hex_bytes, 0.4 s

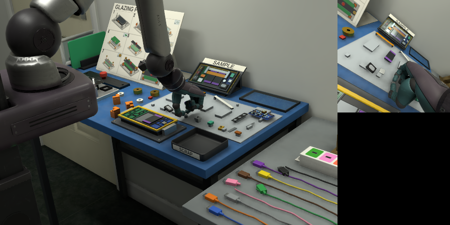R 4 611 1284, -4 100 1, 71 2 70, 0, tips 18 35 106, 19 56 108, 7 44 72, -10 40 63, -21 39 57. Base. Camera 617, -3 42 91, 100 8 0

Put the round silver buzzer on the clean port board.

8037DA7A4800800800FFF8017F280E7FE80780C8018017E280180B7E17F980D7F1800800800
